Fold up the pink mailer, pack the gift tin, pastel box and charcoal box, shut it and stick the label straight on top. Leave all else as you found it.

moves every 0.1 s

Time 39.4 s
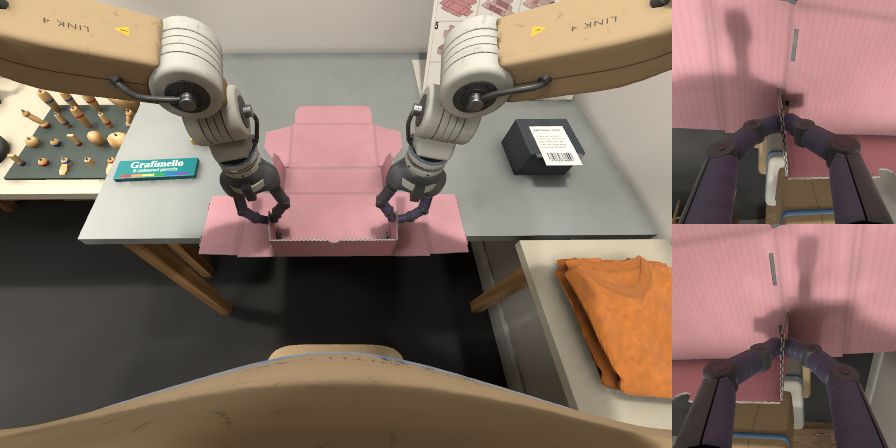C560 R533626327490599496598509485000t500492645i500506646e581527308 L472626326509599496598491517000t500506646i500492646e424527307 E500560

R501499498500502499500
hold
R500498499 L500499499500500500500
Rt500511495i500486494 Lt500489494i500514494
Rt500504498i500494498 Lt500495498i500506498
Rt500499500i500501500 L500498499t500501500i500499500
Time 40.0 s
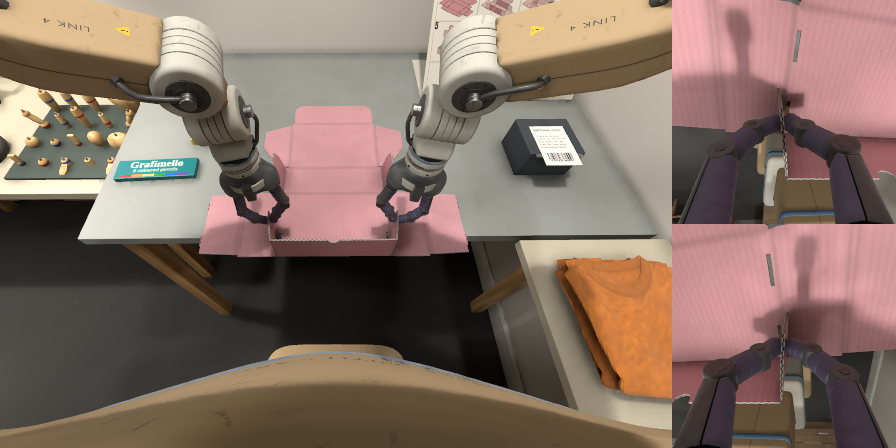C560 R533626327491599496598508485000t500491646i500507646e581527308 L472626326509600496598492517000t500506646i500491646e424528307 E500560

R500497499t500497500i500502500 L500497499t500503500i500497500
R500496498t500496500i500504500 L500496499t500504500i500496500
R500487498t500486500i500515500 L500487498t500517499i500485500
R500476499 L500476498t500515500
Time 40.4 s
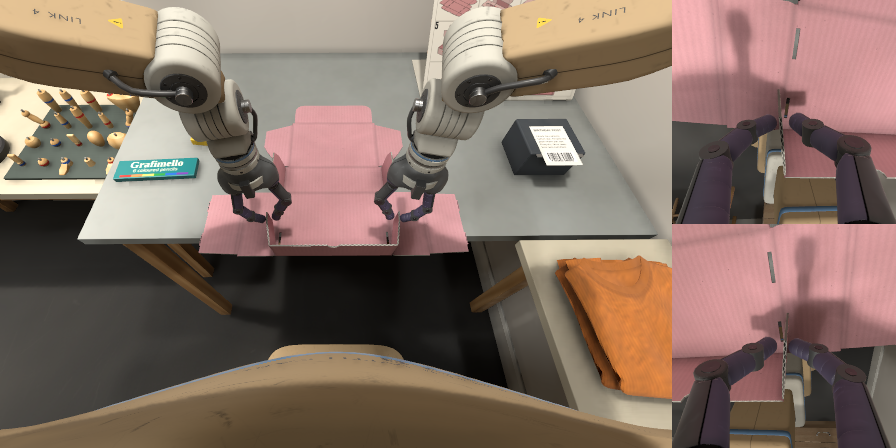C560 R533623326491599496598509485017t500482646i500515646e581526307 L472623326509600496598491517018t500517646i500482646e424526306 E500560

R500468499t500491500 L500468499i500492501
R500468499 L499468499i500498500
R501478499 L500478499
hold
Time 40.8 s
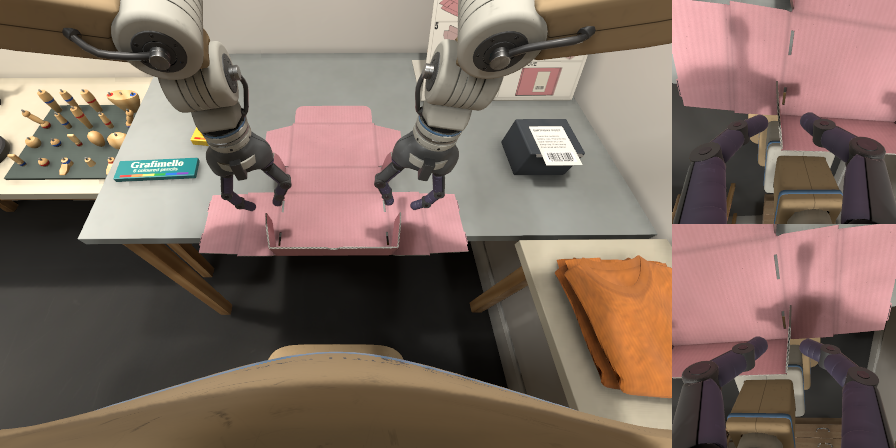C560 R533613327491599496598509485030t500476646i500523646e583518306 L471613326509600497598491517029t500524646i500477646e422519305 E500560

R500497499 L501497499
R500499499
R500499498500501500500t500496500i500504500 L500499499500499500500t500504500i500496500
R497499499500517499500t500485500i500515500e496500501 L496499498500484501500t500505500i500494500
